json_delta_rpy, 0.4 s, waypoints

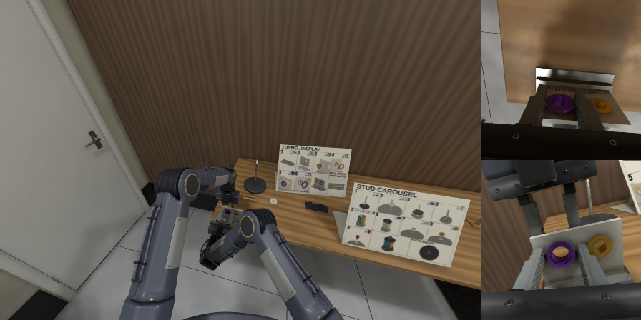R 563 120 63, 99 -16 0, -16 -98 -14, 42. L 592 115 67, -3 0 -100, -16 -99 0, 34. Base. Camera 62 9 774, 81 7 -59, 9 -100 0

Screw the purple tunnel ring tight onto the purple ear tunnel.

{"right": {"position": {"x": -2.2, "y": 1.8, "z": 0.0}, "rotation": {"roll": -22.1, "pitch": 3.3, "yaw": -0.7}}, "left": {"position": {"x": -0.4, "y": 0.1, "z": 0.4}, "rotation": {"roll": 0.2, "pitch": 0.2, "yaw": -0.8}, "grip": 0.00}, "base": {"forward": -0.1, "left": -0.2, "turn_left": 0.0}}
